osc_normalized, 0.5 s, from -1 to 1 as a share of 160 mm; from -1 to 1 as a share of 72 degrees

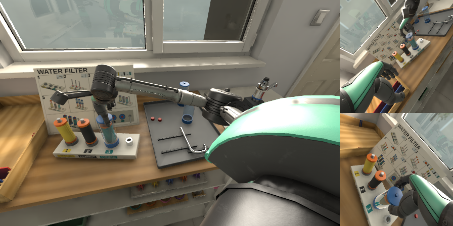R 529 -186 174, 0 1 -100, 98 -20 0, 49, tips 14 15 124, 24 79 125, 6 78 125, -10 42 56, -22 42 51. L 496 154 262, -1 0 -100, -58 81 0, 50, tips 15 -14 124, 21 -79 125, 4 -79 125, -12 -80 122, -27 -82 109. Base. Head -45 37. Camera 93 -62 542, 52 -57 -64, -71 -70 5

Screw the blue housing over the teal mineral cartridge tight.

[0.005, -0.004, 0.000, 0.002, -0.002, 0.126, -0.16, -0.017, -0.107, 0.007, 0.002, 0.065, 0.001, -0.001, 0.060, 0.008, 0.000, 0.000, 0.000, 0.000, 0.000, 0.000, 0.000, 0.000, 0.000, 0.000, 0.000, 0.000, -0.05, 0.000, 0.000, 0.000, 0.000, 0.000, 0.000, 0.000, 0.000, 0.000, 0.000, 0.000, 0.000, 0.000, 0.000, 0.000, 0.000, 0.000, 0.000, 0.000, 0.000]
